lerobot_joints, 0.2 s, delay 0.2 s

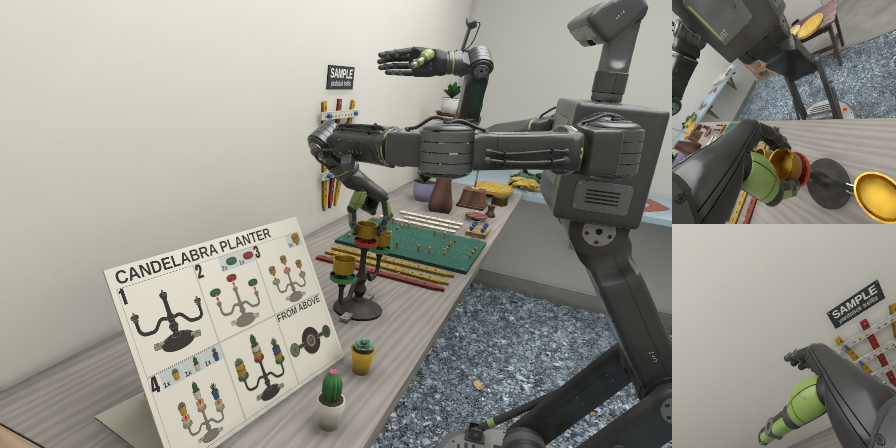R joints 67 34 -26 130 32 -89 115, 506 -121 570, 62 75 -23, 78 -61 13, 96, tips 15 -12 123, 21 106 124, 4 106 125, -13 107 122, -28 104 102. L joints 86 29 -93 63 124 -100 -114, 482 166 200, -1 -2 -100, 86 50 -2, 39, tips 15 -18 124, 24 -71 125, 6 -73 125, -11 -43 56, -22 -42 51. Torso joints 448. Base. Camera 296 1258 545, 22 -93 -29, -96 -26 9
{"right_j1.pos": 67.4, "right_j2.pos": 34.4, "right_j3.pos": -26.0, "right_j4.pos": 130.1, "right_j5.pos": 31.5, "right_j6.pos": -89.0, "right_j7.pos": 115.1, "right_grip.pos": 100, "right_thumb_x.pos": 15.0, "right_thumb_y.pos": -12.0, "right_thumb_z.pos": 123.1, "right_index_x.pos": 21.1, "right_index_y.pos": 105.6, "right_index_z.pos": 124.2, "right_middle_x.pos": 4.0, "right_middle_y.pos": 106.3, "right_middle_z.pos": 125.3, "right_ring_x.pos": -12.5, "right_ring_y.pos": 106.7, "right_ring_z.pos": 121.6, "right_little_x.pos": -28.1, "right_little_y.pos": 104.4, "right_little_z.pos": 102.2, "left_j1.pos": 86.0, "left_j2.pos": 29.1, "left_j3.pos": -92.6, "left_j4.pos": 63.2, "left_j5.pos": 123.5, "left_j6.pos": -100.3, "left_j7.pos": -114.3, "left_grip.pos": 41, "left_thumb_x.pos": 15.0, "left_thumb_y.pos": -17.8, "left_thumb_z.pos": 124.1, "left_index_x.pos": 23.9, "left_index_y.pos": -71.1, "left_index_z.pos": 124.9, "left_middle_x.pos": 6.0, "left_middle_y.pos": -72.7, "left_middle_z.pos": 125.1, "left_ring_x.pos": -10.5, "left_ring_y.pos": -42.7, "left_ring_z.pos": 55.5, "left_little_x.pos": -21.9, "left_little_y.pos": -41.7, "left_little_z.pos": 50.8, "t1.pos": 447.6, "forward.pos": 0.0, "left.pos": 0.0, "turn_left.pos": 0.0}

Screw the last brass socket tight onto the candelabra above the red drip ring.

{"right_j1.pos": 67.4, "right_j2.pos": 34.3, "right_j3.pos": -26.0, "right_j4.pos": 130.1, "right_j5.pos": 31.5, "right_j6.pos": -89.0, "right_j7.pos": 115.1, "right_grip.pos": 100, "right_thumb_x.pos": 14.9, "right_thumb_y.pos": -12.0, "right_thumb_z.pos": 123.1, "right_index_x.pos": 21.1, "right_index_y.pos": 105.6, "right_index_z.pos": 124.3, "right_middle_x.pos": 3.9, "right_middle_y.pos": 106.3, "right_middle_z.pos": 125.3, "right_ring_x.pos": -12.6, "right_ring_y.pos": 106.7, "right_ring_z.pos": 121.6, "right_little_x.pos": -28.1, "right_little_y.pos": 104.3, "right_little_z.pos": 102.2, "left_j1.pos": 85.3, "left_j2.pos": 33.3, "left_j3.pos": -91.2, "left_j4.pos": 68.1, "left_j5.pos": 124.3, "left_j6.pos": -93.0, "left_j7.pos": -102.1, "left_grip.pos": 51, "left_thumb_x.pos": 14.9, "left_thumb_y.pos": -11.6, "left_thumb_z.pos": 124.2, "left_index_x.pos": 24.2, "left_index_y.pos": -77.2, "left_index_z.pos": 124.8, "left_middle_x.pos": 6.1, "left_middle_y.pos": -78.8, "left_middle_z.pos": 125.1, "left_ring_x.pos": -10.3, "left_ring_y.pos": -42.8, "left_ring_z.pos": 55.5, "left_little_x.pos": -21.1, "left_little_y.pos": -40.8, "left_little_z.pos": 51.7, "t1.pos": 447.6, "forward.pos": 0.1, "left.pos": 0.0, "turn_left.pos": 0.0}
